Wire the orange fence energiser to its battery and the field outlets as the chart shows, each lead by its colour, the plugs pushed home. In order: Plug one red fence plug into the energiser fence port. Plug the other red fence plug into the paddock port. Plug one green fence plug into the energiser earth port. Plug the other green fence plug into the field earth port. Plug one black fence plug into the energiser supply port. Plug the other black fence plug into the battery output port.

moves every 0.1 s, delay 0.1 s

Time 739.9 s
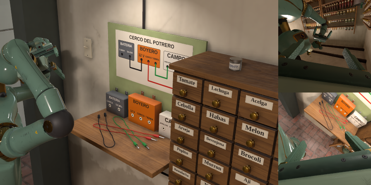C522 R411615563530574561591459504110e435621491 L387611631532508406589465528110e357676704

hold
R499498499 L499498500
R498494499e497494497 L498494499e494493501
R498489499e494489495 L498489499e490486501
R497483499e492484494 L497483499500500499500e488481501
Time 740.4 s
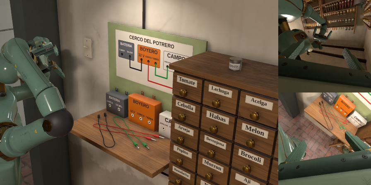C522 R411614563530574561591460504110e434620491 L387609631532508406589465528110e356675704

R498479499500500499500e492482494 L498480499e489478500
R499475500e491478495 L499475499e491473499
R499474499e492478496 L499474499e492473498
R499477499e493480496 L499477500e492475498
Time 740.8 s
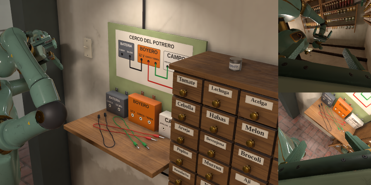C522 R410604563530574561591459504110e430612488 L386600631532507406589464527110e351665704

R499481500e494483495 L499482500e492480498
R500482500e495484496 L500483500e493481497
R500481500e495482496 L500480500e493479497
R499479500e494481496 L499478499e493477497
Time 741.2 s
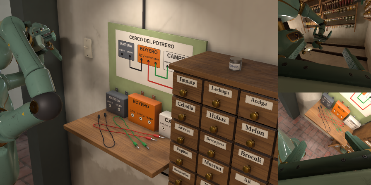C522 R410596563530574561591459505110e428604487 L386592631532507406589464528110e348656703

R499479499e494481496 L499480499e493477498
R500480500e495482497 L500481500e493479498
R500481500e496482497 L500481501e494480497
R500479500e495481497 L500480500e494478497
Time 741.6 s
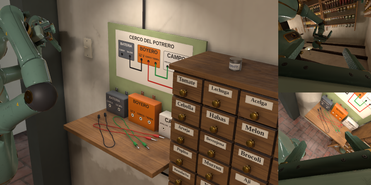C522 R410587563530574561591459504110e425595485 L386583631532507406589464527110e345646702

R499479499e495481497 L500480500e494478498
R499480500e496482497 L500481500e494479498
R500480500e496481497 L500480500e495478498
R501480500e496481497 L500480500e495478498
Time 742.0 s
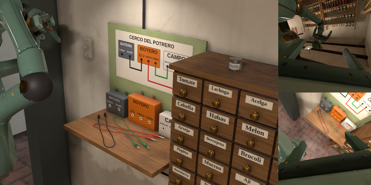C522 R410579563530574561591459504110e423587484 L386575631532507406589464527110e343638701

R500481500e496482497 L500481500e495479498
R500481500e496482498 L500481500e495479498
R500481500e497482498 L500481500e496479498
R500480500e497481498 L500480500e496479498
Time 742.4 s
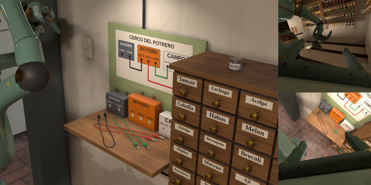C522 R410570563530574561591459504110e422579483 L386566631532507406589464528110e341629700

R500480500e497481498 L500480500e496478498
R500480500e497481498 L500481500e495478498
R501481500e497481497 L501482500e494479499
R501485500e498483496 L501485500e494481499
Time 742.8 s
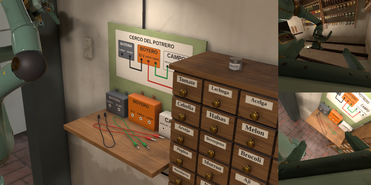C522 R410562563530573561591459505110e420571483 L386558631532507406589464527110e339619699

R500489500500500501500e499488497 L500489500e495486499
R500494500e499493499 L500494500500500501500e497492500
hold
hold
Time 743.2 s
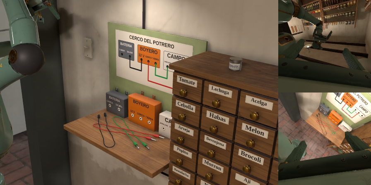C522 R411558563530574561591460505110e420566482 L387554631532507405590465527110e337614699

L500499500
R499499500
hold
hold
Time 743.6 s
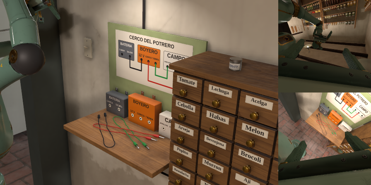C522 R411558563530574561591460504110e420566482 L387554631532507405590465527110e337613699

L499499499498500501500
L499497498494501502500
L498496497490503504500e500510498
L498495498486504507500e498513498
L499493499482505509500e498517497
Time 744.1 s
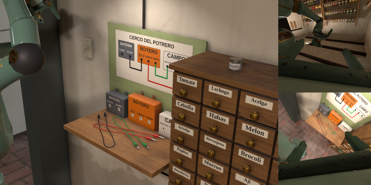C522 R411558563530574561591460505110e420566482 L387553631530501405591470528110e337616698

L499491501478506511500e499522495
L500490505474507514500e497525494
L502489510470508517500e494529493
L506490517466509520500e492532491
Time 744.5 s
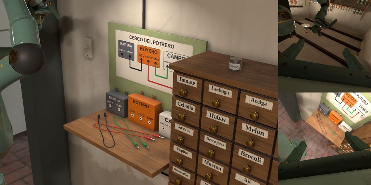C522 R411558563530574561591460505110e420566482 L386550631524475406596494526110e336625696

L510492525462510524500e490535489
L516498533459510527500e487536487
L523506541457510530500e484537485
L530516547456510532500e482536483
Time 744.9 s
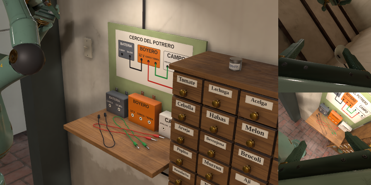C522 R411558563530574561591460505110e420566482 L391547641527437427593536503110e331639692

L536529551455509534500
L539542550456507535500
L541555547457504535500
L541568543459502536500
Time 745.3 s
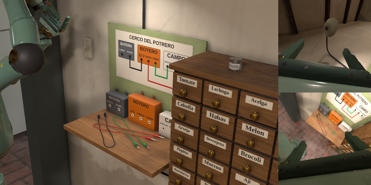C522 R411558563530574561591460505110e420566482 L405558662555422470566563458110e323652685

L536578536462500536500e481520484
L529585528466499536500e483517484
L522592521468498537500e484515485
L513594513471497537500e485512487
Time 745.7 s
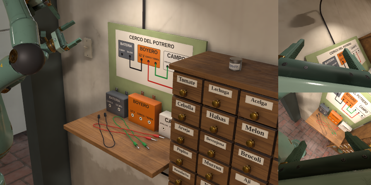C522 R411558563530574561591460505110e420566482 L420589678588453506533553422110e315661678

L503593505474497536500e486511487
L493589499478497534500e486510488
L485585493480498533500e486509489
L478579489482498531500e487507490
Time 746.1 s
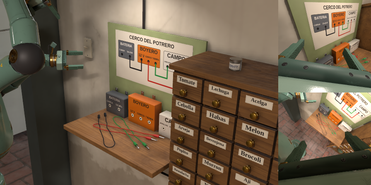C522 R411558563530574561591460505110e420566482 L423628682598506517515530406110e308666672

L474569487485498529500e488506491
L471563485488499527500e490505491
L470553485490500525500e491504492
L471544486492500522500e492503493
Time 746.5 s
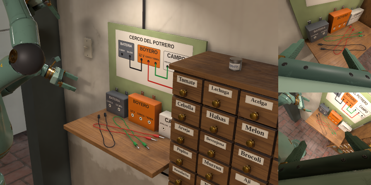C522 R411558563530574561591460505110e420566482 L413660676586549513508511401110e302669667

L473536488494500518500e493502494
L476528490495500515500e494502496
L481520493496500512500e497501497
L486514495498501509500e498501498
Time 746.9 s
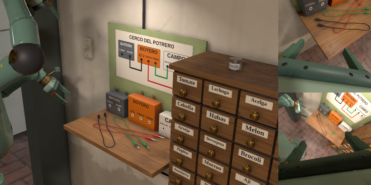C522 R411558563530574561591460505110e420566482 L402676671570571506506502400110e299670664

L491509497499501506500
L496504498
hold
hold
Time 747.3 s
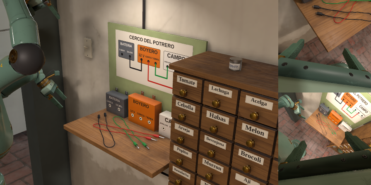C522 R411558563530574561591460505110e420566482 L398681669563578504506500400110e298671664

hold
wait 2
B503497499
B507491498
B511485496
